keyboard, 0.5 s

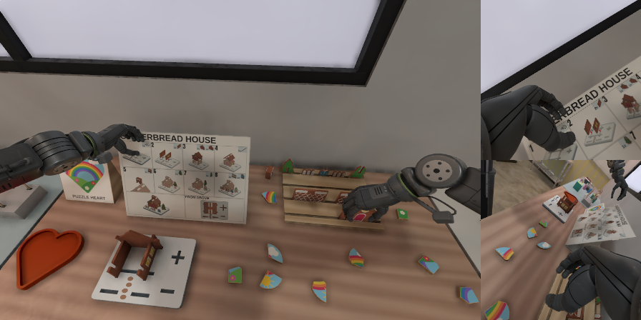R 315 491 260, 10 99 -3, -98 11 16, 36, tips 12 15 104, 17 64 106, 3 64 106, -11 64 102, -23 65 92. L -295 399 437, 28 89 36, -11 40 -91, 29, tips 13 -18 104, 18 -60 105, 4 -60 105, -11 -60 102, -23 -62 92. Base. Camera 700, 0 72 69, 100 0 0

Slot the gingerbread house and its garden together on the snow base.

R> d31 f5 w19 k7 e17 j3
